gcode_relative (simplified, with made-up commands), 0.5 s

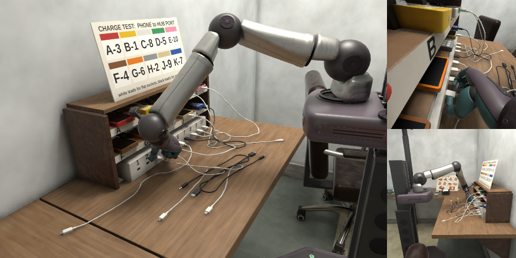R 599 179 33, 48 -14 -87, -27 -96 0, 14, tips 17 26 106, 17 67 108, 6 43 74, -10 39 64, -22 39 59. Base. Camera 111 922 479, 40 -84 -37, -91 -41 -5

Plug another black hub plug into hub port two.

G91 G1 X-92.4 Y-36.4 Z44.6 A0.0 B-0.2 C-25.2 S11.1
M100 (index) 0.3 -1.7 -0.2
M100 (ring) 0.1 1.0 0.5
